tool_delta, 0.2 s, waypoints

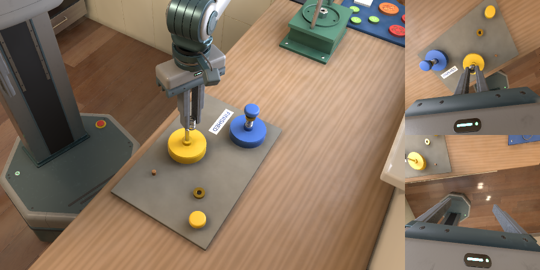R -351 452 401, 0 100 0, -73 0 -68, 128. L -2 636 549, 1 100 -1, -84 0 -55, 17. Camera 1624, 3 78 62, 100 -4 0

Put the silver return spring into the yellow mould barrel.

R500500500500500500500 L493503502500499500494
